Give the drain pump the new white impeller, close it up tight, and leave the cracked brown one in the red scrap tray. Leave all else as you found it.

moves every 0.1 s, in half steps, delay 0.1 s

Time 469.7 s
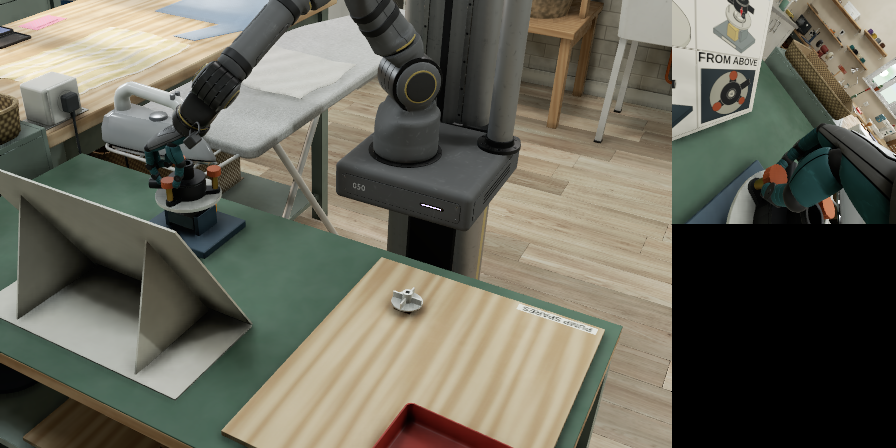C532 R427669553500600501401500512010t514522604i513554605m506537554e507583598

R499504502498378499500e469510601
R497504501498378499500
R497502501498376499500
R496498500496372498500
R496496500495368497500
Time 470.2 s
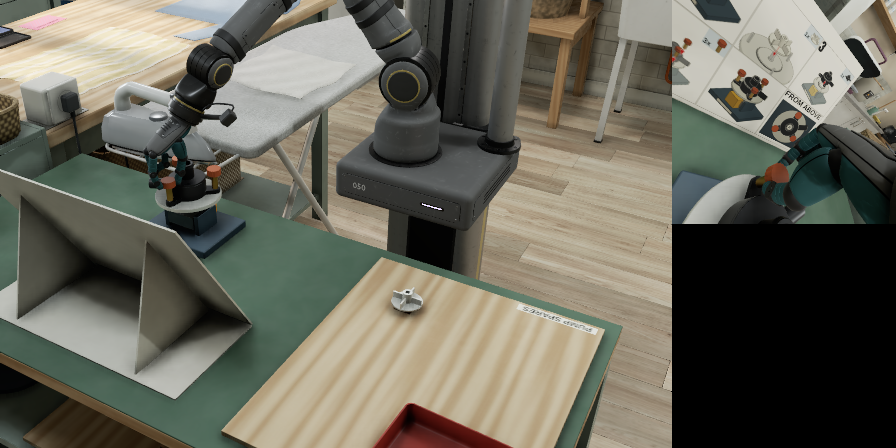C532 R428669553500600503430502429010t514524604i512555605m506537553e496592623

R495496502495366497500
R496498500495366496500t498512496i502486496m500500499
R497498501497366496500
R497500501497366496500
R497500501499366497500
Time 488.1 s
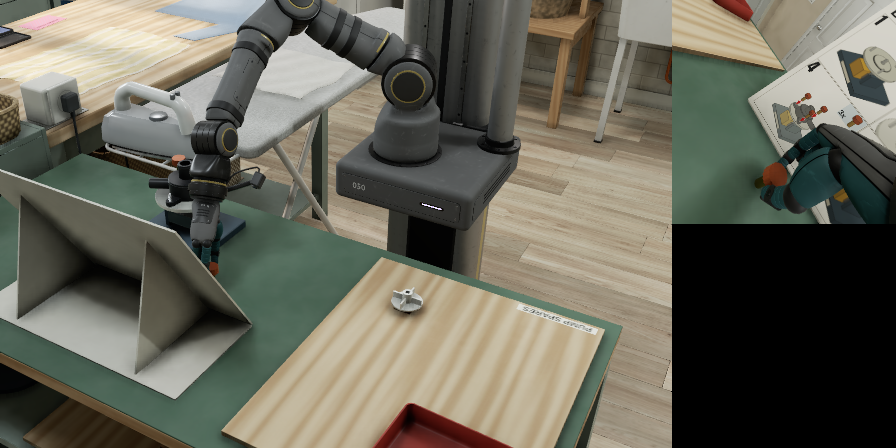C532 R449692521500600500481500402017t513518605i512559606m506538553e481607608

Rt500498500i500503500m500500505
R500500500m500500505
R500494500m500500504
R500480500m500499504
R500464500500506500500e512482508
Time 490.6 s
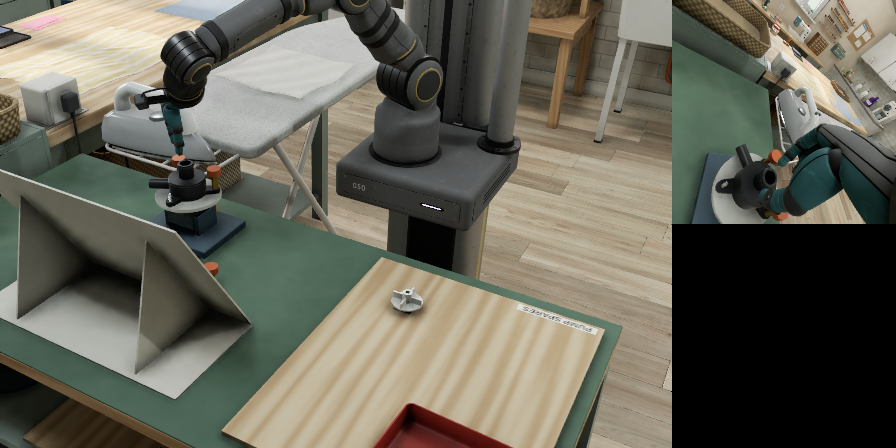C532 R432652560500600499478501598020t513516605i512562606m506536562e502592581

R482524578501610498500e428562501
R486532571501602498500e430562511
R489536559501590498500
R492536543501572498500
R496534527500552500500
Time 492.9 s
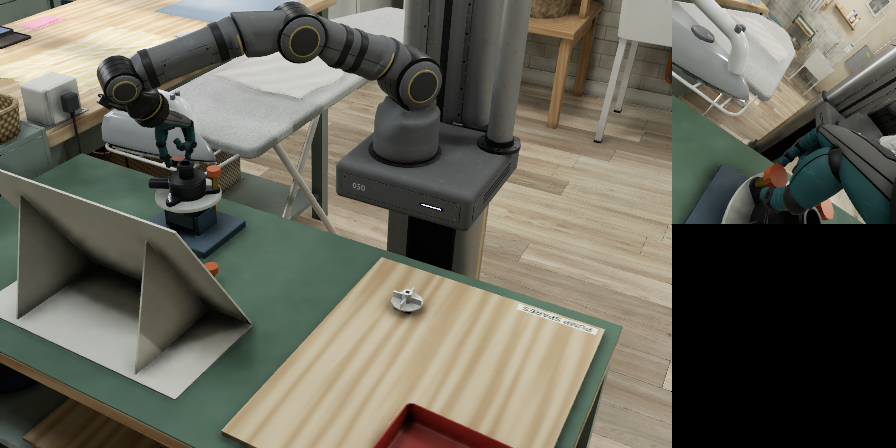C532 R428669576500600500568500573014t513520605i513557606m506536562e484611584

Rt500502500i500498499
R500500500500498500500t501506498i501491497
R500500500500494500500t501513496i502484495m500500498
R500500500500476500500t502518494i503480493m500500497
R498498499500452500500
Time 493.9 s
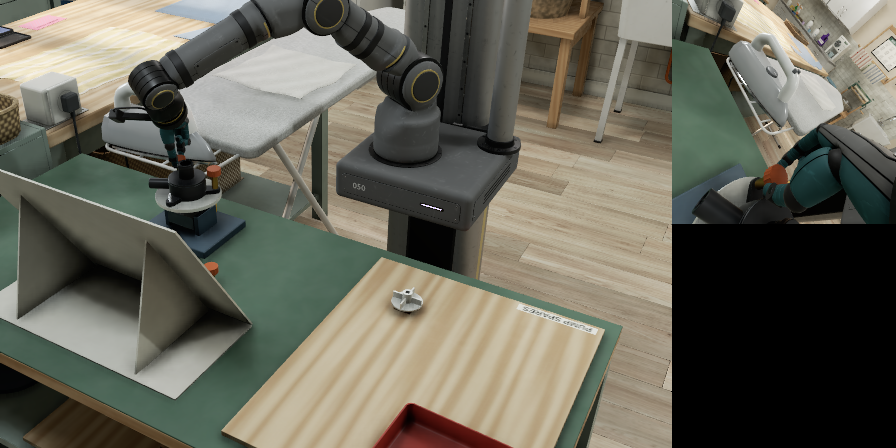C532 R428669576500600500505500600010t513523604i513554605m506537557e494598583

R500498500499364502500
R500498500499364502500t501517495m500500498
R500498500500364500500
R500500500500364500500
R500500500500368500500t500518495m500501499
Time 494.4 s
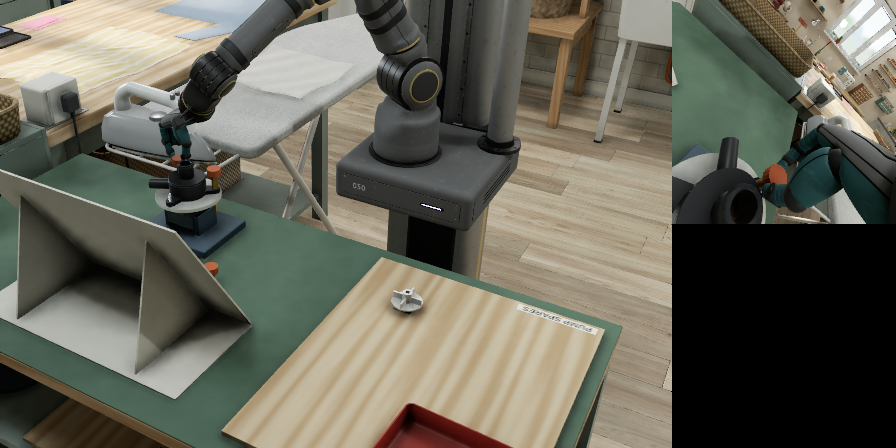C532 R428669576500600500418500557010t514522604i513553605m506537554e510583593

R500500500498384499500
R500500500498402499500
R499500502500416500500
R499502502500420500500
R499502502498422499500
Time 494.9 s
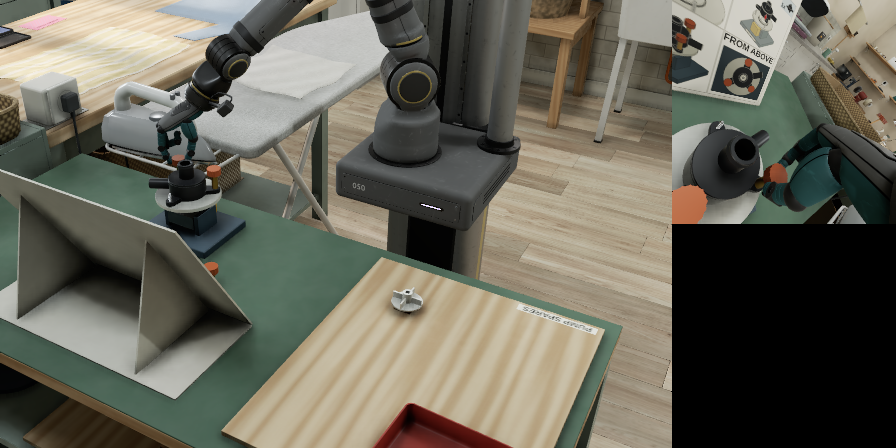C532 R428669576500600501402500481010t513523604i512555605m506538553e516579604

R499502502496424498500
R497500501496420498500
R498500499496402498500e440562633
R497498501496384498500
R497498501496370498500
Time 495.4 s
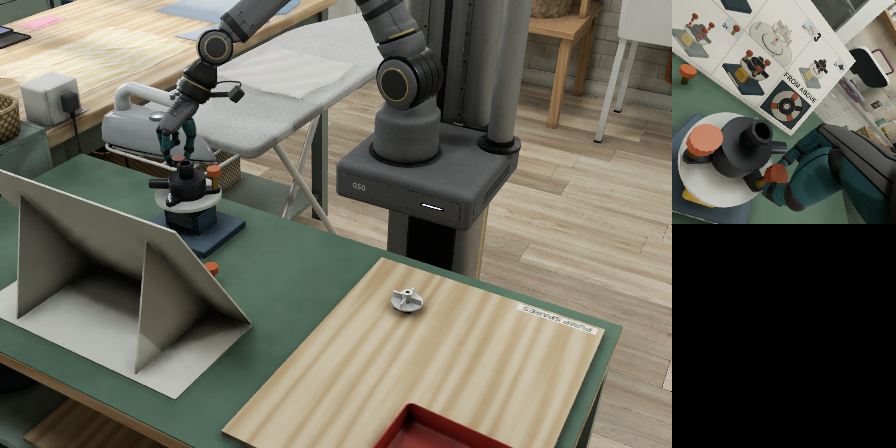C532 R429669576499600502439501421010t513524604i512555605m506538553e505587629

R497498501496366498500
R497500501497364496500
R497500501497364496500
R497500501500364496500
R497500501500364496500
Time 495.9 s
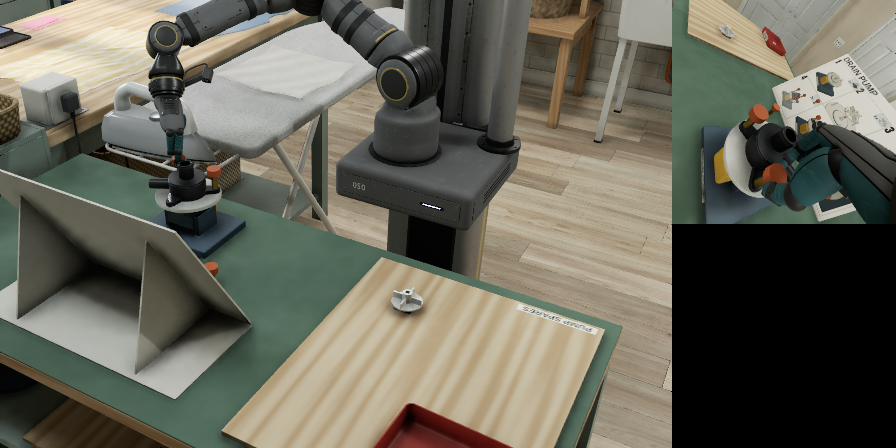C532 R428669576498600500534501406010t514523604i512555605m506538553e486610634

R499500502502366496500
R499500502500370496500t498516494
R500500500502390496500
R500500500502416496500
R500498500501450498500
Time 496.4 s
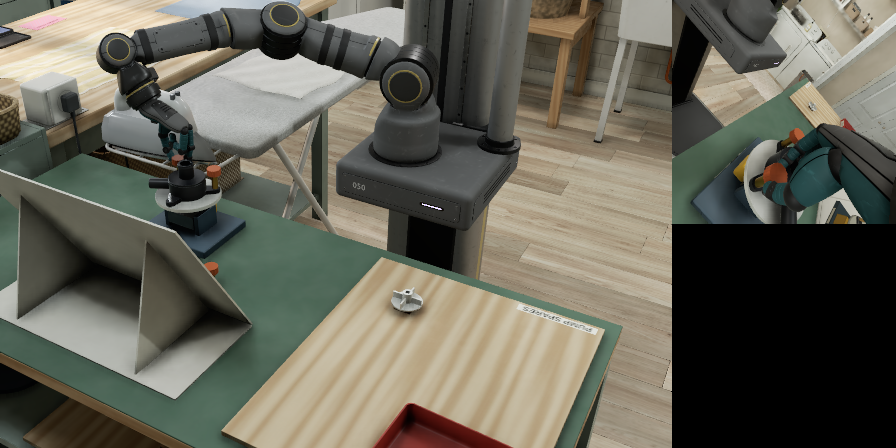C532 R428669576499600500592501461010t514524604i512555606m506538553e475621616

hold
hold
hold
Rt498514496
R500500500t499507499i501491498
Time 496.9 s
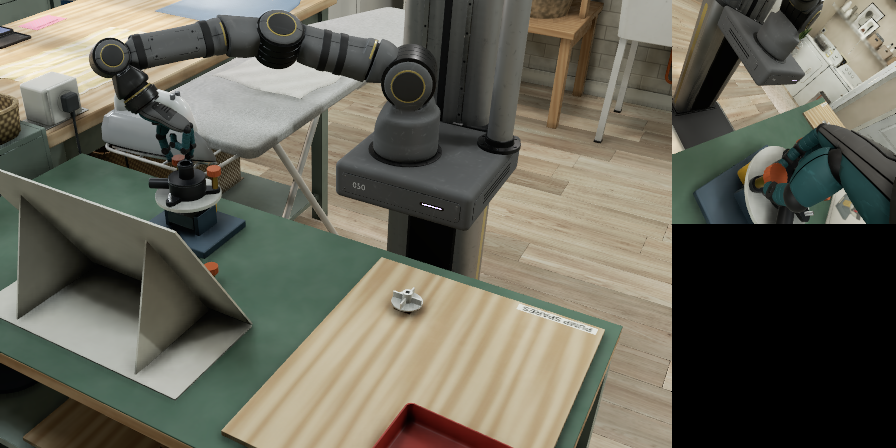C532 R428669576499600500597501476010t513524604i512555606m506538553e474623609

R500500500501508498500t501500500i500501500
R500500500501526498500t500499500
R500500500499550497500t500499500i500501500
R499500502498584499500t500498500i500502500e517476588
R499498502498610499500t500497500i500503500
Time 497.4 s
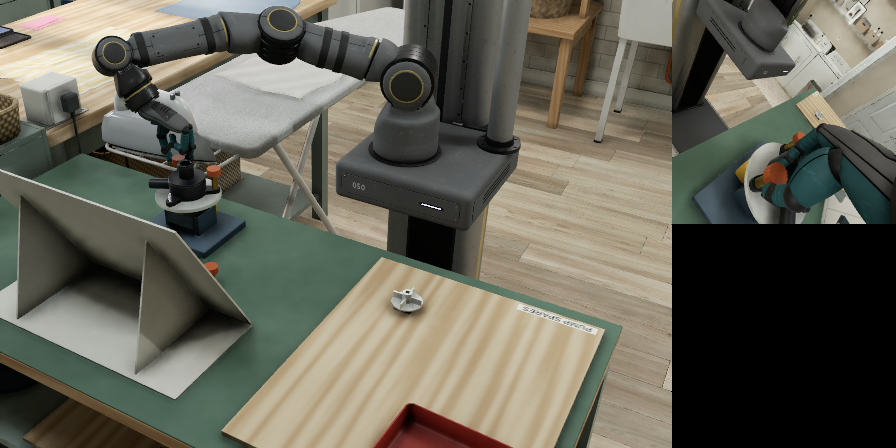C532 R428669576499600500589501454014t513522604i512558606m506538553e475621616

R500498500498630499500t500497499i500503499
R502498501498636499500t500498500
R502498501498638499500i500501500m500499503
R502498501498638499500m500499506
R500500500496638498500t499500500m500498506
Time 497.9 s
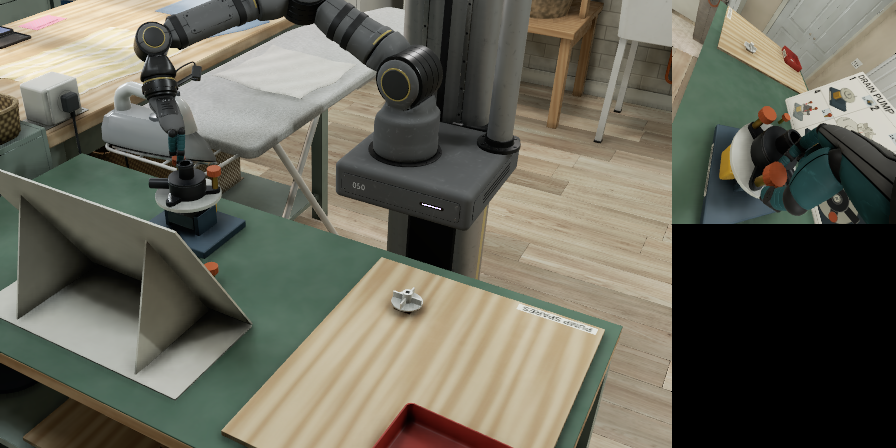C532 R428669576499600501513501401017t513519604i512561605m506537556e490606636

R500500500496638498500m499500505
R500502500498638499500i500499500m499500504
R500502500500636500500m500500502
R500500500499618502500m500500502
R497498501499596502500
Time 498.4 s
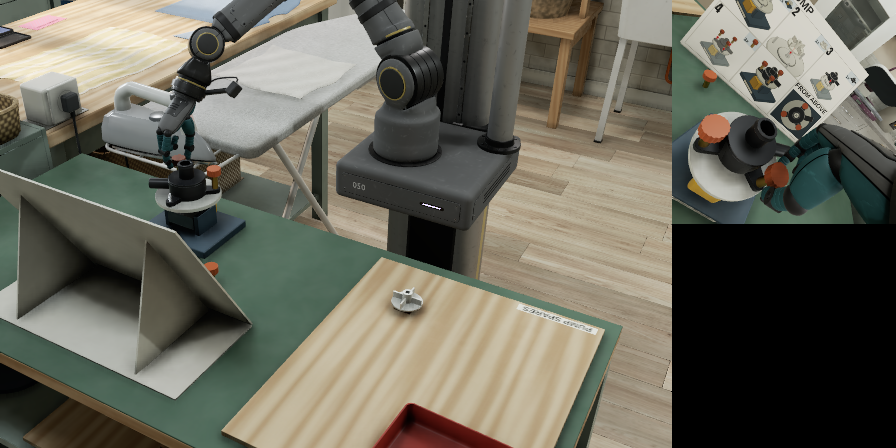C532 R428670576501600501431502428017t513519604i512561606m505536561e505588629

R497496501499580502500m500501501
R498496499499574502500
R499494497499574502500
R499492497499574502500
R498494499500574500500e514500449
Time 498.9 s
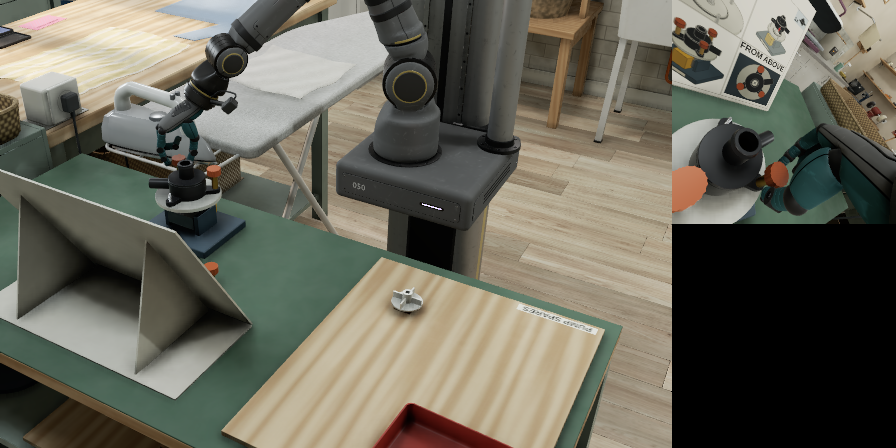C532 R429669576501600499401501484017t512519604i512560606m505537562e515579604

R497496501502586501500
R496498503502606501500
R496498500504624502500
R498498499504634502500
R498498499504636500500
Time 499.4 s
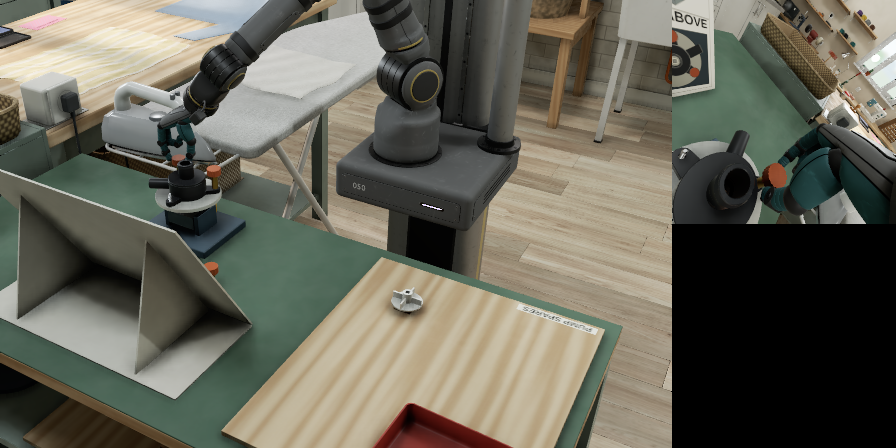C532 R428669576500600499418501557017t512519604i512560606m505537562e512582593

R501500498503638499500e429558441
R501500498503638499500
R501502498501638498500
R501502498501636498500
R502502496501636498500
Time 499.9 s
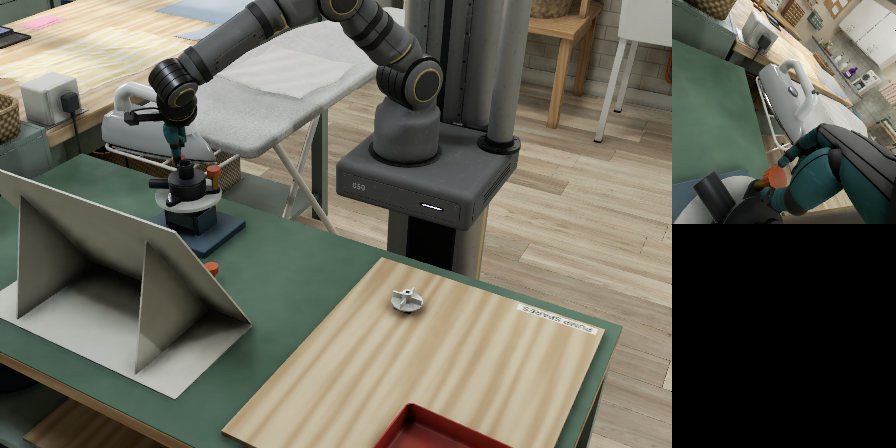C532 R428669576499600499495501600017t512519604i512560606m505537562e500592584

R502500496501622498500
R501500498501602498500
R503500499499570497500
R502502501499538497500
hold
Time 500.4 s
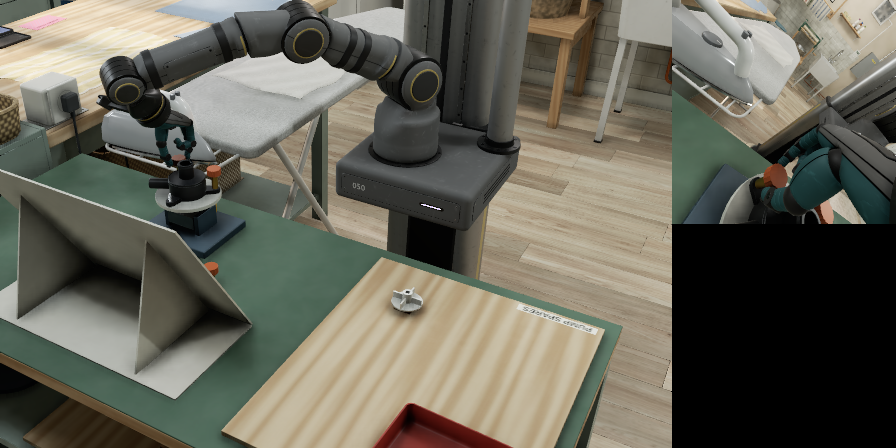C532 R428669576500600500568500573017t512519604i512560606m505537562e485611581

R500500500
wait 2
Rt500504501i500493500
hold
Rt500504500i500493499
Rt500506500i500498500
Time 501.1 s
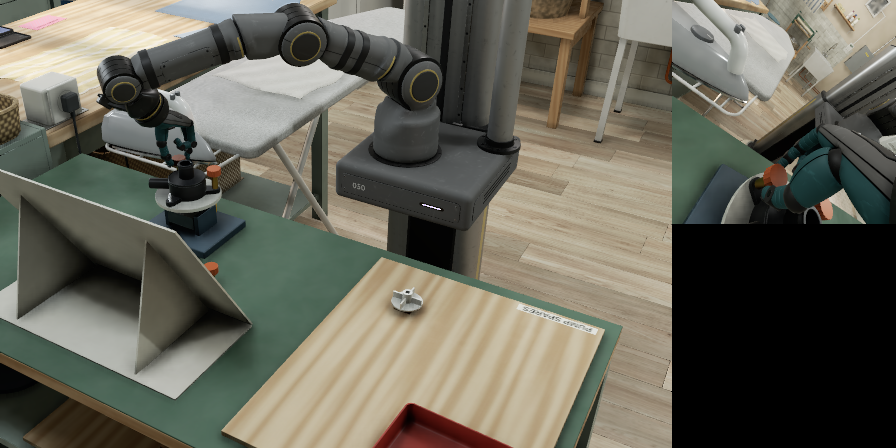C532 R428669576500600500569500573013t512521605i512556606m505537562e485611582

R500500500499498502500t501506498i501493498
R500500500499494502500t501510497i502488497m500500498
R500500500500476500500t501514496i503483495m500500497
R498498499500452500500t501514496
R498498499500418500500m500500497e544440497
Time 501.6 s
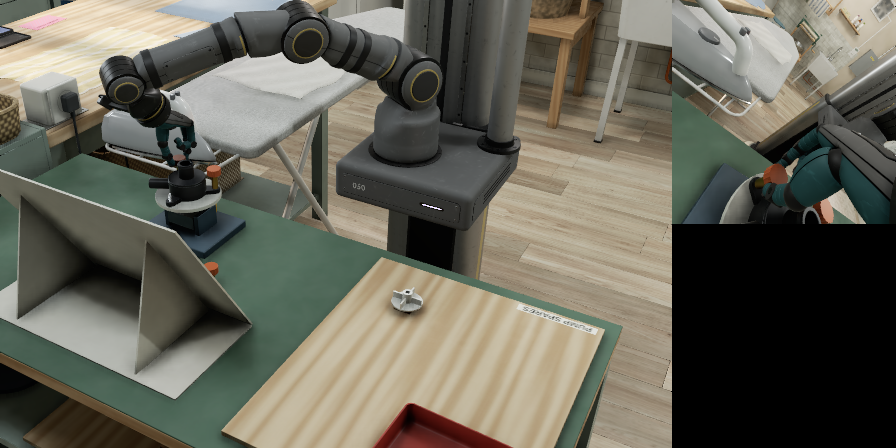C532 R428669576500600500560500580010t513523604i513555606m505537560e487608581

R498498499500390500500i502485495
R500498500502370501500m500500497
R500498500502364501500
R500498500499364502500
R500498500500364500500m500500498
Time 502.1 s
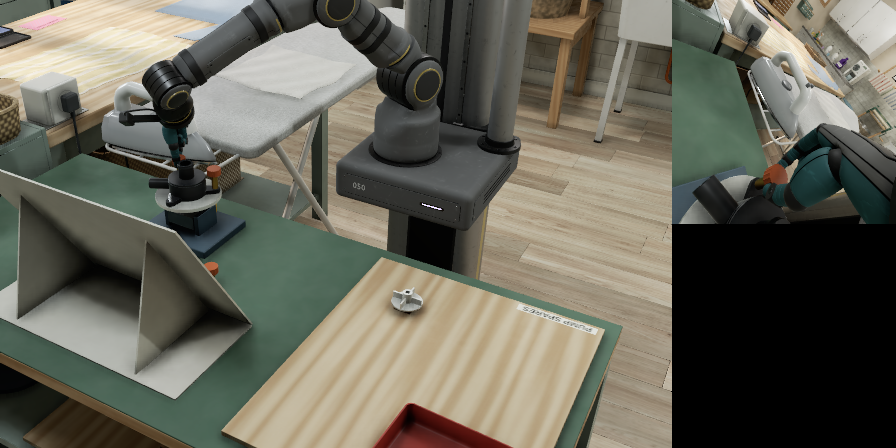C532 R428669576500600500484500599010t513522605i513554605m506537556e498594582

R500498500500364500500
R500498500500364500500
R500498500500366500500m500500498
R500500500498368499500
R500500500498384499500
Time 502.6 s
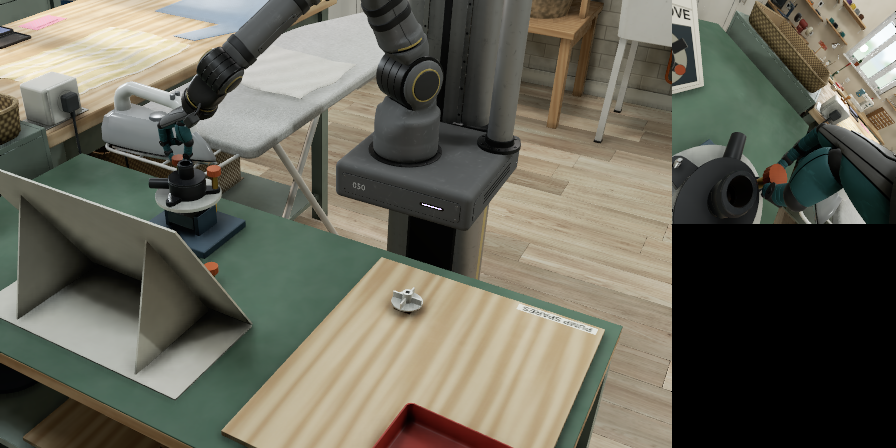C532 R428669576501600500405501531010t514523604i513554605m506537554e515580596

R500500500497402501500
R499500502499418502500
R499500502499424502500
R499500502500426500500
R497500501498426499500
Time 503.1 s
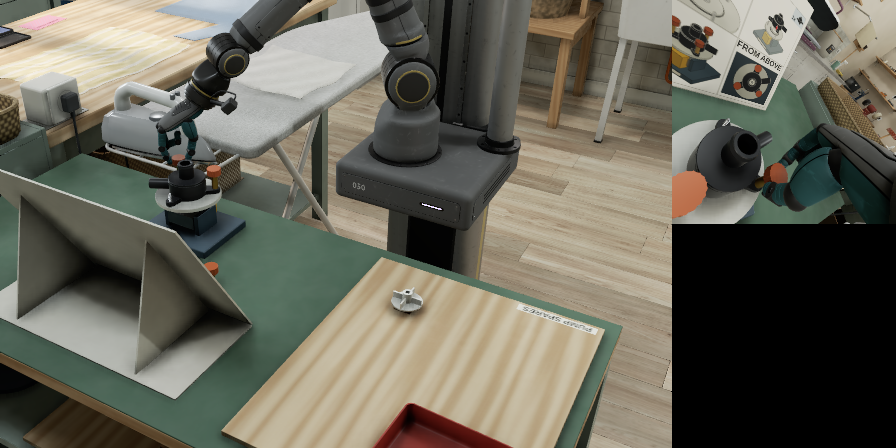C532 R428669576500600502406500466010t514524604i512555606m506537553e514579608

R497500501496422498500
R498500499497406496500
R498498499497388496500
R498498499496372498500
R497498501495366497500
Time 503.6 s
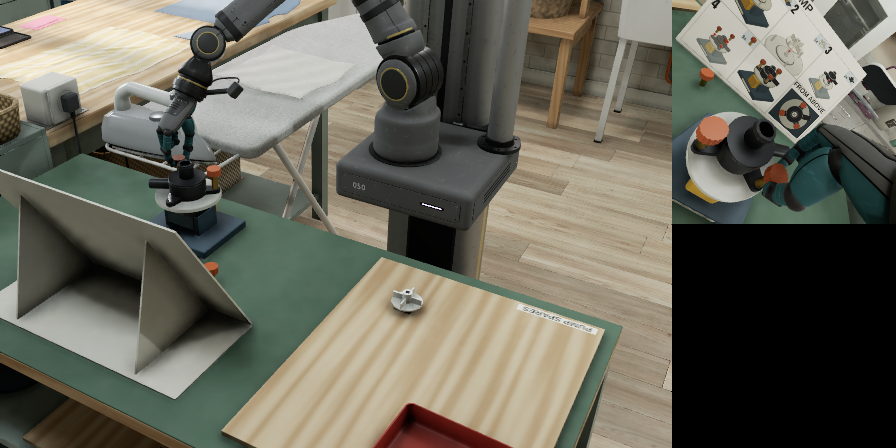C532 R428669576499600502452502412010t513523604i512555605m506537553e503589629

R497498501495364497500
R497498501497364496500
R499498502499364497500
R500500500501366498500t498513496m500501499
R500500500501366498500
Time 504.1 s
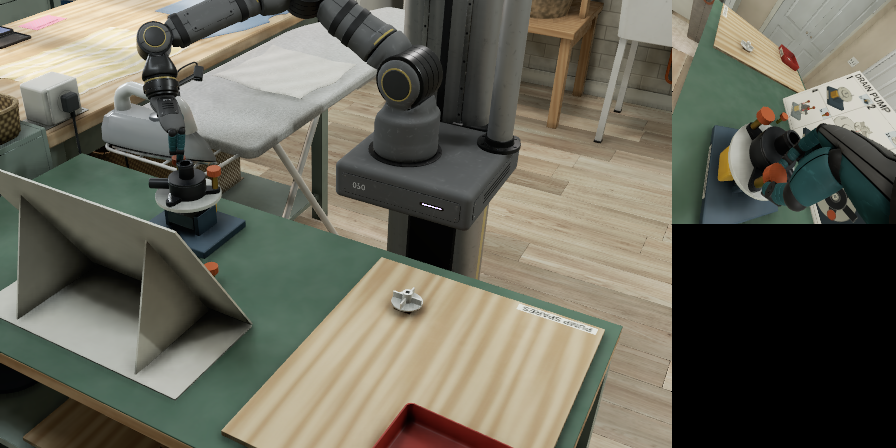C532 R428669576499600500539500408010t514523604i512555606m506537553e487606632

R499500502501368498500
R499498502502384496500
R500498500502408496500
R500498500501444498500
hold
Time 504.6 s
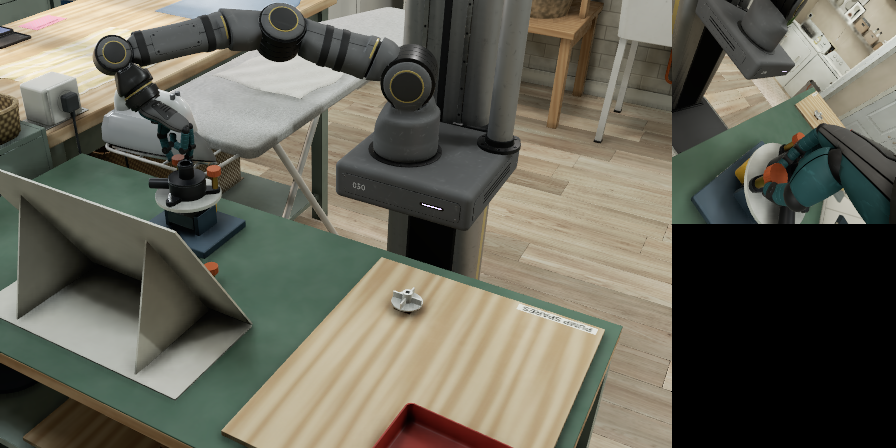C532 R428669576500600499596500472010t513524604i512555606m506538552e475621609

hold
hold
hold
Rt500507499i502491498
R500498500501506498500t500501500i500499500
R500498500501526498500t500499500i500501500
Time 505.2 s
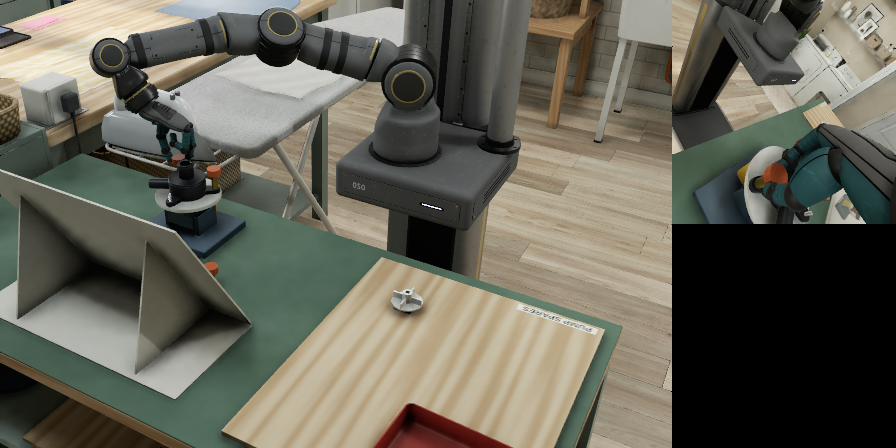C532 R428669576500600500597500475011t513523605i513556606m506538552e475622609

R498500499501550498500t500499500i500502500e509488546
R500500500500584500500t500498500i500502500
R500500500500610500500t500497500i500502500
R500498500500628500500i500503500
R500498500498636499500e572424604
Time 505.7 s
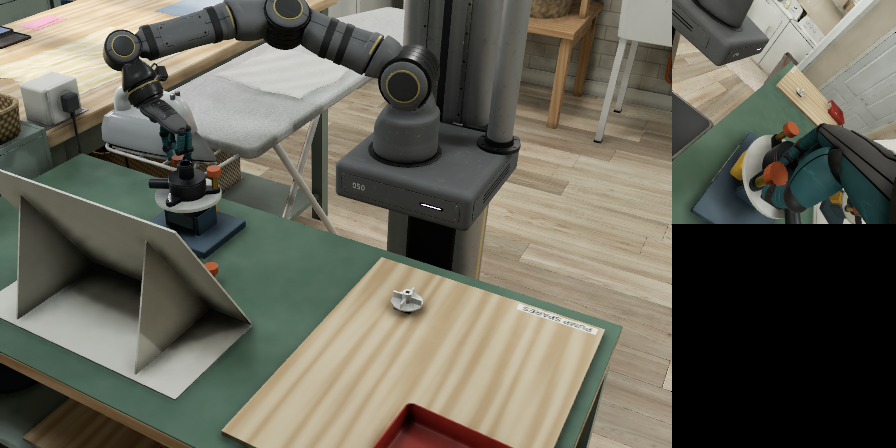C532 R428669576499600501573501432016t513520605i512559606m506538552e477617619

R500498500498638499500m500499504
R502498501497638501500m500499505
R502498501498638499500i500499499m500500505
R500500500498638499500m500500505
R500502500498638499500m500500505
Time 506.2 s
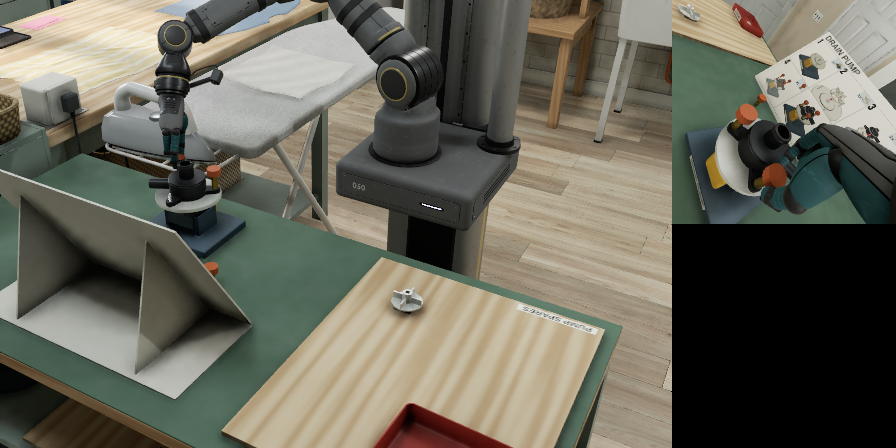C532 R428669576500600501473501404017t513519605i513560605m506537558e498595633

R499502502500634500500
R499500502501616503500
R497498501501596503500
R498496499501580503500
R498496499499574502500
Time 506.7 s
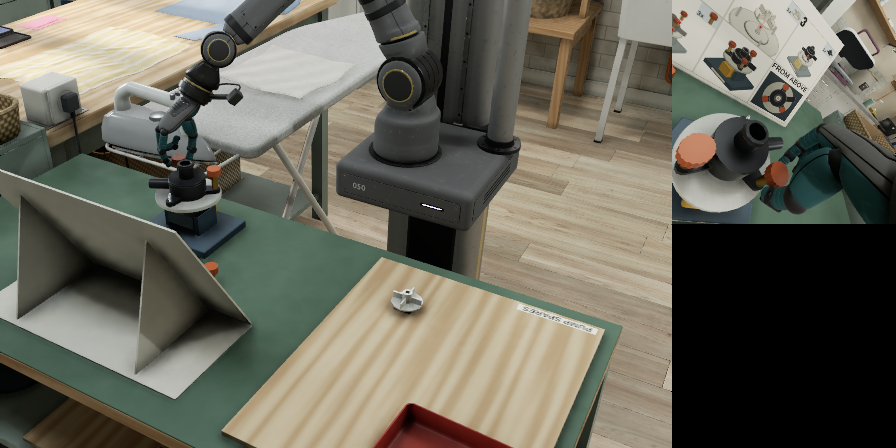C532 R428670576501600501411501454017t513519605i513560605m506537562e512580613

R500494500499572502500
R498494499499572502500
R498494499502572501500
R498496499502582501500
R497496501502602501500e489512450
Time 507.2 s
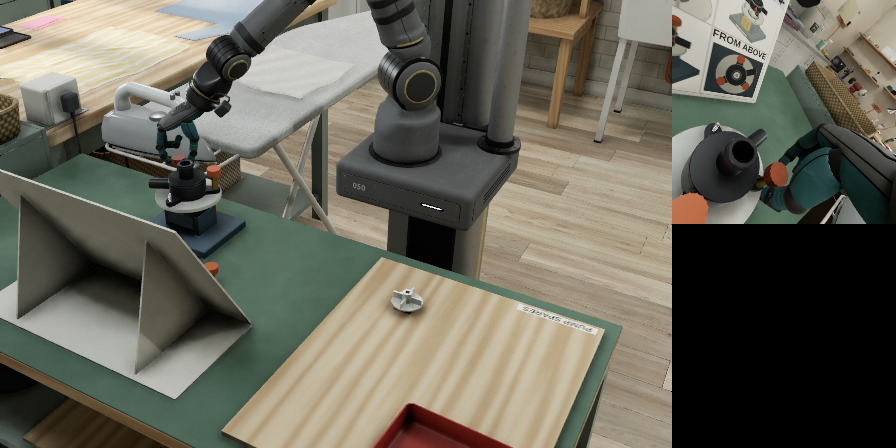C532 R429669576501600499400501506017t513519605i513560605m506537562e517579599

R496498500504622502500
R496498500504634502500
R498498499504638502500
R501498498504638502500
R501498498503638499500
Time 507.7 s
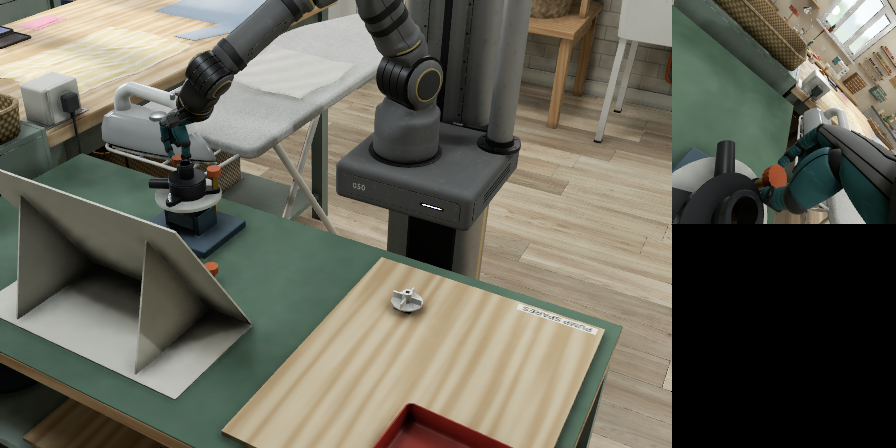C532 R428669576500600499446501584017t513519605i513560605m506537562e508586586

R501500498503636499500
R501500498501636498500
R501502498501636498500
R502500496499626497500
R501500498499604497500
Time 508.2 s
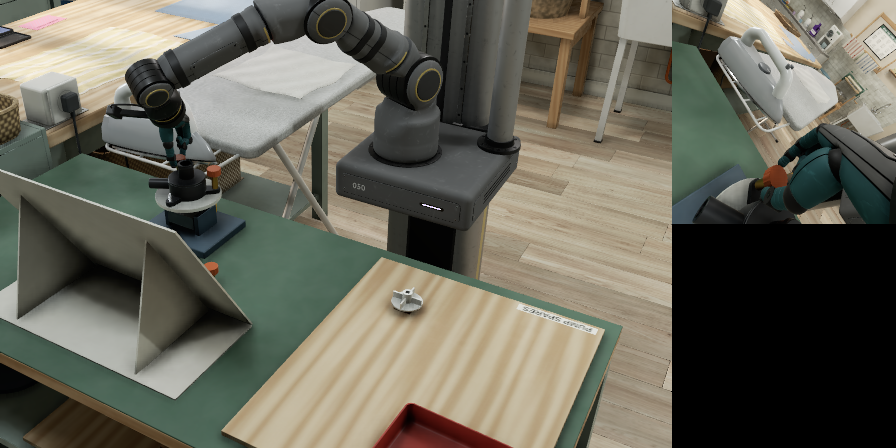C532 R428669576499600500541501591017t513519605i513560605m506537562e492604578

R501500498499574497500
R500500500501540498500
hold
hold
hold
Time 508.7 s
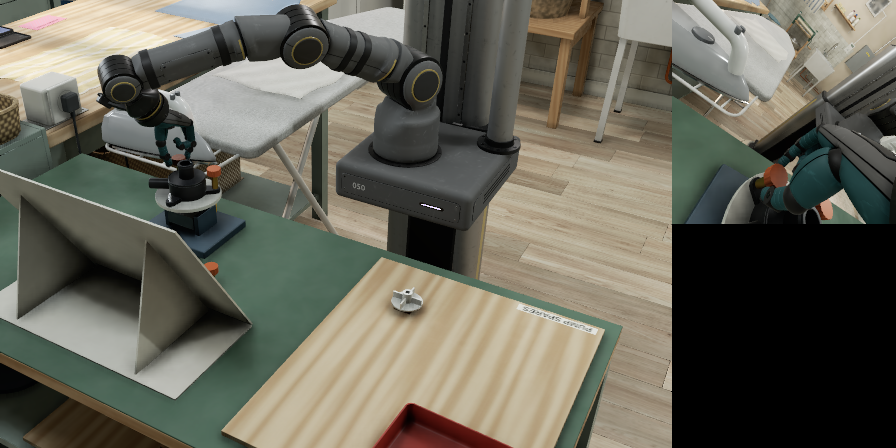C532 R428669576500600500568500573017t513519605i513560605m506537562e486611579

Rt500503500i500499500
Rt500505500i500496500
Rt500505500
Rt500505500i500496500
Rt500500499i500500501
R502500501500494500500t500505498i501496499
R502500501500476500500t501510497i502490497m500500498e513478502
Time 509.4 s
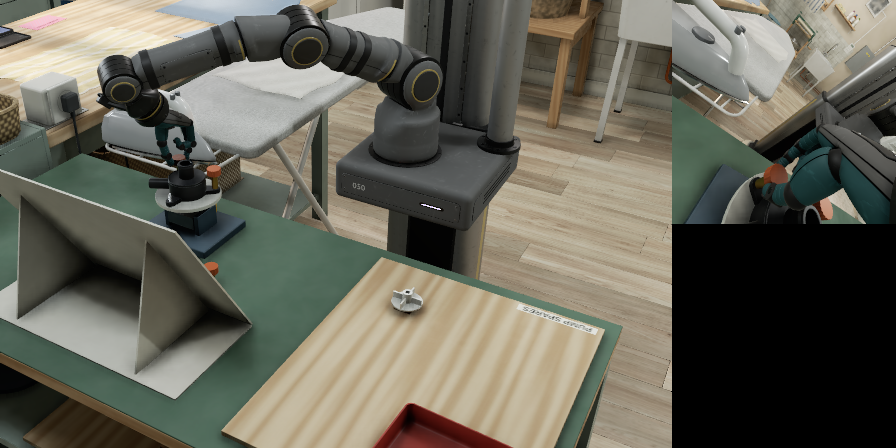C532 R428669576500600500568500573012t513522605i513558606m506537562e486611579

R502500501500450500500t501514497i502487496m500500497
R500498500500418500500
R500498500500390500500t501514496m500500497
R500498500500372500500
R502498501500364500500m500500497
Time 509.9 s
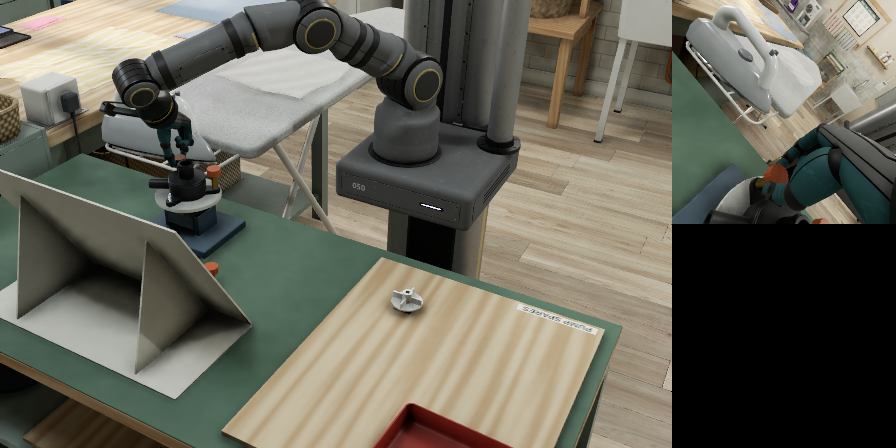C532 R428669576500600500525500597010t514524604i513555605m506537558e496599579

R501498503500364500500t500513496
R501498503500364500500
R501498503500364500500m500500498
R501498503500362500500
R501498503500364500500
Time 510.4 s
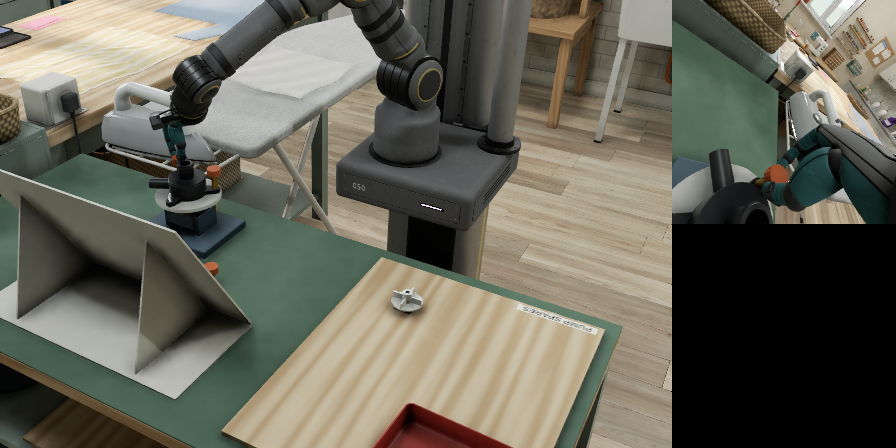C532 R428669576501600500432501573010t515523604i513555605m506537555e512583589

R501500503499366502500t498513496m500501498
R501500503499384502500
R499500502499402502500
R498500504500418500500
R498500504500424500500
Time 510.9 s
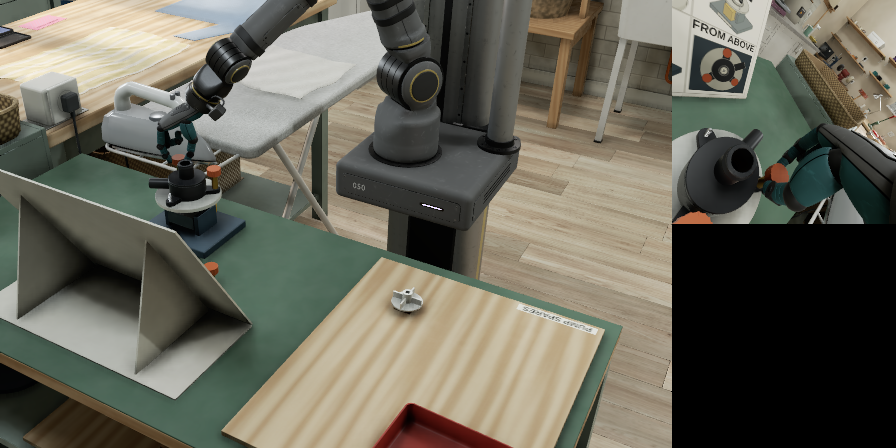C532 R429669575501600500400501494010t514524604i513556605m506538553e516579601

R497500505500426500500
R496500503497426501500e465516590
R496500503498424499500
R496498503496408498500
R495498502496388498500
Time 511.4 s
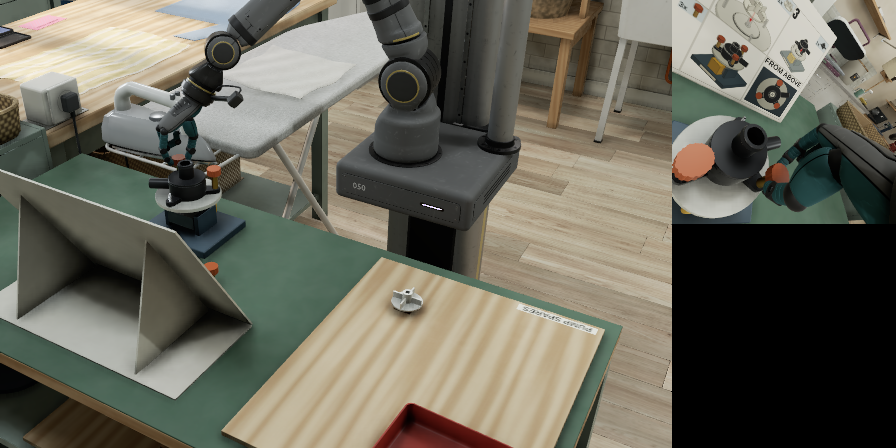C532 R429669576500600502418501442010t514525604i513556605m506538553e510582618

R495498502496372500500
R495498502496366500500
R496498500497364501500
R496498500498364499500
R496498500499364497500
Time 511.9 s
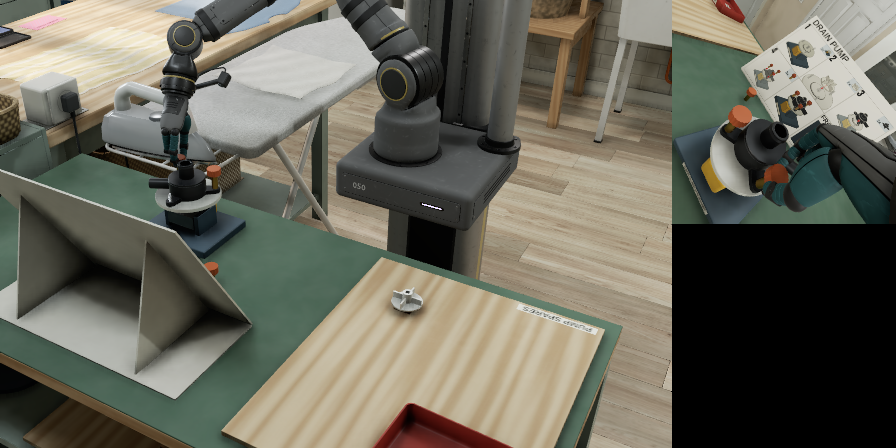C532 R429669576499600501498501400010t514524604i513556605m506538553e492600633

R496498500499364497500
R498500499501364498500
R498500499500366500500
R499498497501382498500
R499498497501406498500
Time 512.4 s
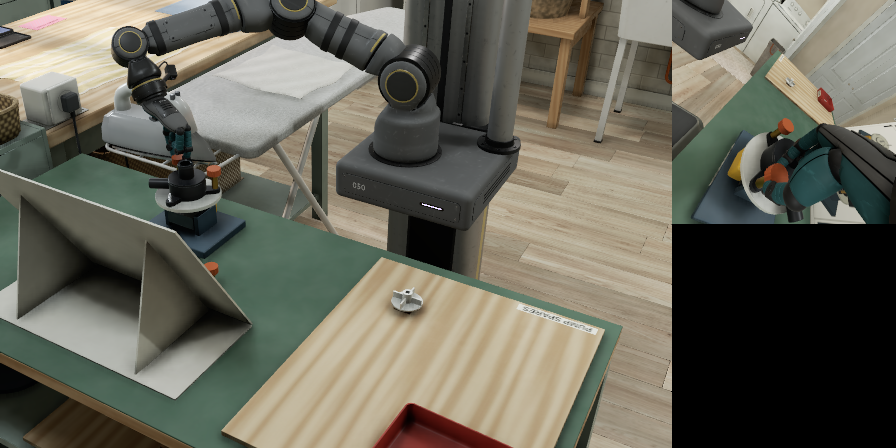C532 R428669576499600499583501444010t514524604i513556605m506538553e476618616

R501498498501440498500
Rt497511497i501487496
R501498498
hold
hold
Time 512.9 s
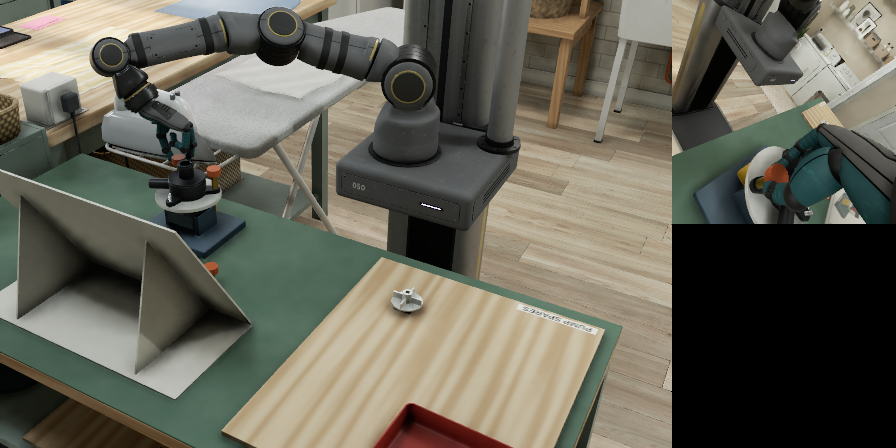C532 R428669576500600500597500475010t514524604i512556605m506538553e475621608

Rt498507498i501493498
R499498497500504500500t500501500i500499500
R499498497500524500500t500499500i500501500
R499498497500548500500t500498500i500501500
R498500499500584500500t499498500i500502500e521466581
R500500500500612500500
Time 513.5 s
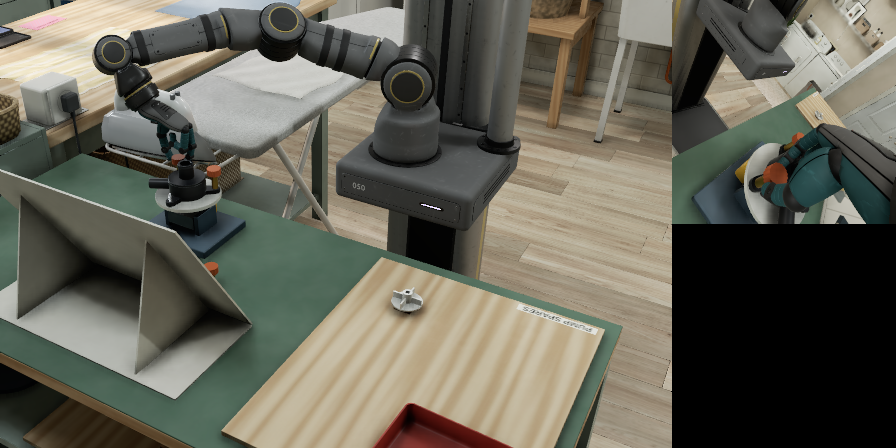C532 R428669576499600500589501454014t514522604i512558605m506538553e476618614

R502498501498630499500
R502496501498636499500t500499500
R502498501498638499500t500498500m500499503
R499500502498638499500m500499504
R499500502498638499500m500499504
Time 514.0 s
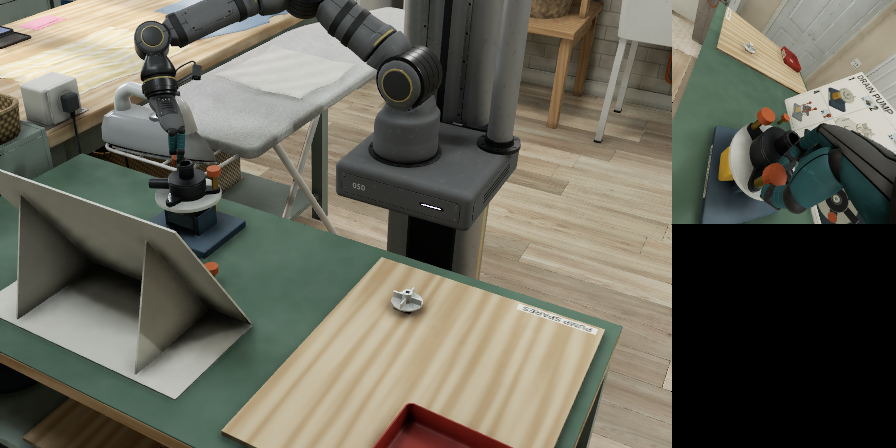C532 R428668576500600501512501401016t514520604i512559605m506537555e491601632

R499500502498638499500t499499500m500500504
R500500500498638499500m500500504
R500502500500634500500i500501500m499500504
R499500502499616502500m499500502
R499498502501596503500m500500502
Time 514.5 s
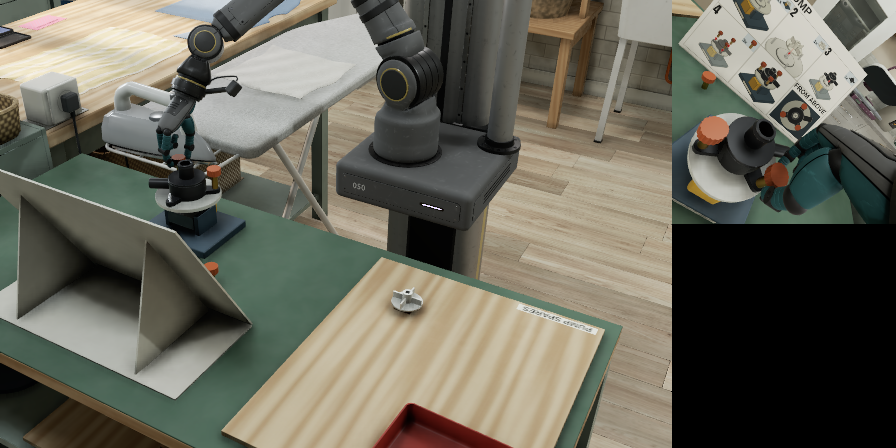C532 R429669576502600501430502428017t513519604i512560605m505537560e506586625

R497496501501580503500
R498496499501574503500
R499496497499572502500m500500501
R499494497499572502500
R498496499500572500500
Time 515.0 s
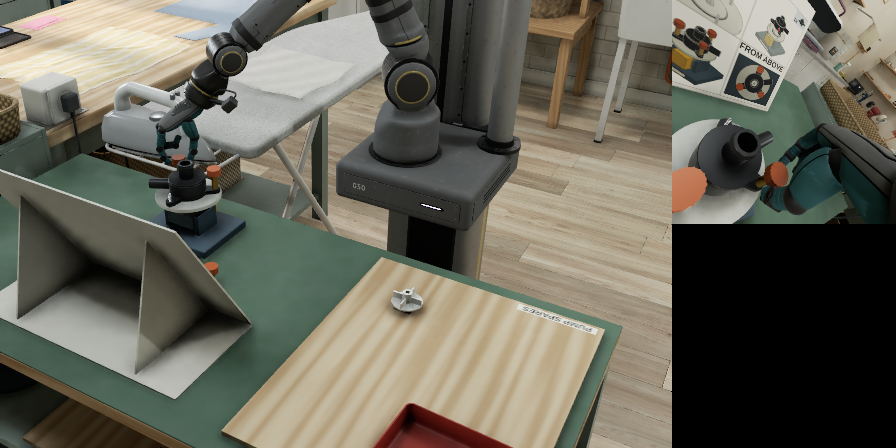C532 R429669576501600499401501484017t513519604i512560605m506537562e516579603

R497496501502582501500e503504453
R496496503504602502500
R495496502504622502500
R496498500504634502500
R498498499504636502500
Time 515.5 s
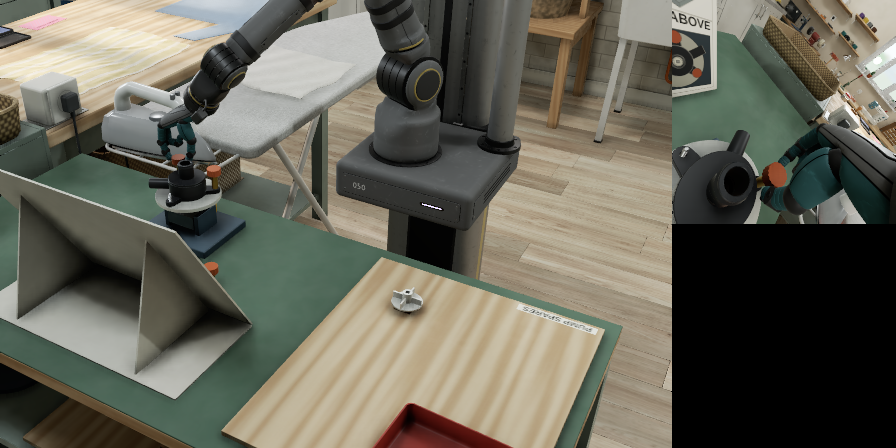C532 R428669576500600499417501556017t513519604i512560605m506536562e513582591

R501498498503636499500
R501500498503636499500
R501500498501638498500
R501502498501638498500e415590463
R501500498501636498500
